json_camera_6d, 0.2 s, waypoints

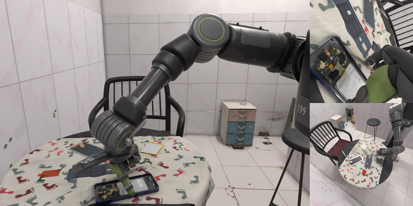R -76 205 594, 30 90 31, -32 -22 92, 62, tips 17 -3 113, 17 100 109, 6 50 71, -12 46 64, -26 44 58. Camera 383, -1 -97 -26
{"arm": {"position": [-0.076, 0.205, 0.594], "rotation": [-0.898, 0.379, -0.223, -0.320, -0.216, 0.923], "gripper": 0.062, "thumb": [0.017, -0.003, 0.113], "index": [0.017, 0.100, 0.109], "middle": [0.006, 0.050, 0.071], "ring": [-0.012, 0.046, 0.064], "little": [-0.026, 0.044, 0.058]}}

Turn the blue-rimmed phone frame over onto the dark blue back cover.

{"arm": {"position": [-0.074, 0.216, 0.598], "rotation": [-0.897, 0.382, -0.222, -0.320, -0.215, 0.923], "gripper": 0.061, "thumb": [0.016, -0.003, 0.113], "index": [0.017, 0.100, 0.109], "middle": [0.006, 0.050, 0.071], "ring": [-0.012, 0.046, 0.064], "little": [-0.026, 0.044, 0.058]}}
